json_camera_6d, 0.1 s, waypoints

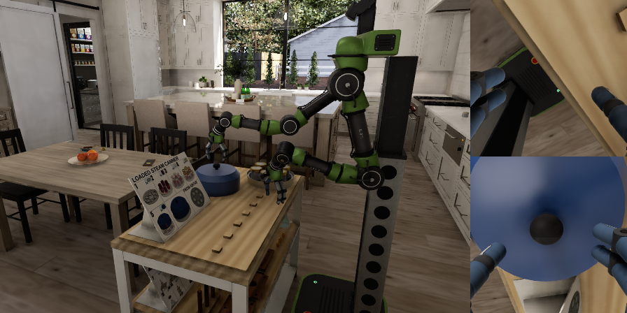R -108 5 1745, 2 96 28, 89 11 -43, 84, tips 0 -51 145, 12 50 146, -12 50 147. L 176 182 1374, 2 96 27, -46 -24 86, 84, tips 0 51 145, 12 -50 146, -12 -50 146. Base. Camera 1516, 0 -96 -29
{"right": {"position": [-0.108, 0.005, 1.745], "rotation": [0.447, -0.264, 0.855, 0.894, 0.107, -0.435], "gripper": 0.084, "thumb": [0.000, -0.051, 0.145], "index": [0.012, 0.050, 0.146], "middle": [-0.012, 0.050, 0.147]}, "left": {"position": [0.176, 0.182, 1.374], "rotation": [-0.888, 0.139, -0.438, -0.459, -0.237, 0.856], "gripper": 0.084, "thumb": [0.000, 0.051, 0.145], "index": [0.012, -0.050, 0.146], "middle": [-0.012, -0.050, 0.146]}, "base": [0.000, 0.000, 0.000]}

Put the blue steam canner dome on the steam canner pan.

{"right": {"position": [-0.108, 0.019, 1.749], "rotation": [0.447, -0.265, 0.855, 0.894, 0.106, -0.435], "gripper": 0.078, "thumb": [0.000, -0.045, 0.145], "index": [0.012, 0.045, 0.146], "middle": [-0.012, 0.045, 0.147]}, "left": {"position": [0.176, 0.182, 1.374], "rotation": [-0.888, 0.139, -0.437, -0.459, -0.238, 0.856], "gripper": 0.084, "thumb": [0.000, 0.051, 0.145], "index": [0.012, -0.051, 0.146], "middle": [-0.012, -0.051, 0.146]}, "base": [0.000, 0.000, 0.000]}
